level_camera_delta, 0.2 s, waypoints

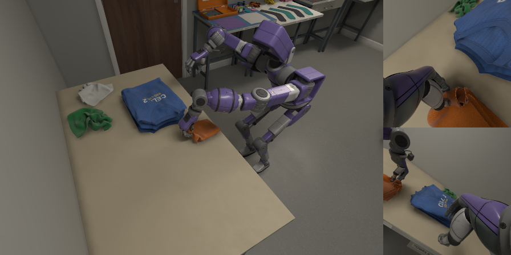R 30 729 1151, -23 97 -13, -84 -26 -47, 46, tips 15 17 124, 21 77 126, 4 78 126, -13 78 122. L 4 858 782, 25 96 14, 84 -29 46, 5, tips 9 -37 124, 21 -54 125, 4 -60 126, -13 -52 121. Base. Camera 1697, 1 73 69, 100 -2 0

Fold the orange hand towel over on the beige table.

R499500500500498500499t500500500i500500500m500500500r500500500 L500500500500500500495t508484494i499507497m501507497r500500500 B500501500
